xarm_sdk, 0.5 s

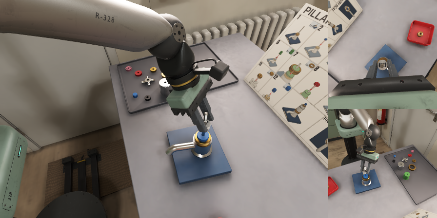R 675 -58 155, 28 -34 -90, -76 -65 1, 28. Base. Camera 527 -292 530, 13 63 -76, 95 -31 -9
arm.set_servo_cartesian([674.6, -58.3, 155.3, 179.7, -26.1, -49.5])
arm.set_gripper_position(217)
base.move(0.0, 0.0, 0.0)

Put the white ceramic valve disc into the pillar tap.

arm.set_servo_cartesian([674.8, -58.4, 114.6, 179.7, -26.1, -49.5])
arm.set_gripper_position(0)
base.move(0.0, 0.1, 0.0)
